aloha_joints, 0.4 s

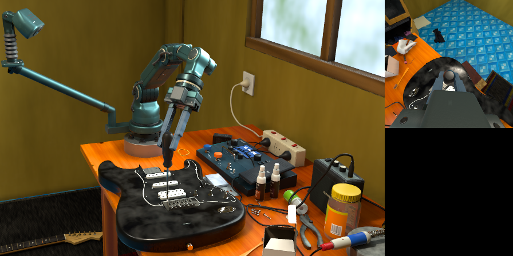R joints -8 42 53 -36 67 68, 458 -97 926, 39 -49 -78, -78 -63 0, 23. Camera 1474 -485 1359, -86 38 -34, 40 92 3
[-0.135, 0.735, 0.927, -0.624, 1.167, 1.186, 0.29]

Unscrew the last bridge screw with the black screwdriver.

[0.019, 0.481, 1.332, -0.317, 0.718, 0.511, 0.00]
